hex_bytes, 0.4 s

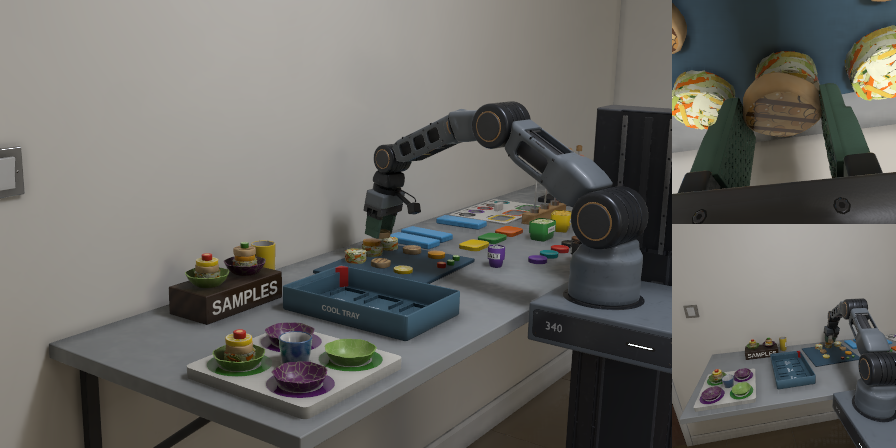R 111 532 2188, -16 98 11, -61 -1 -79, 46. Base. Camera 609, 0 23 97, 100 -1 0

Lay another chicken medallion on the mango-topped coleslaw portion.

6EA80D83B80080080085B800800800
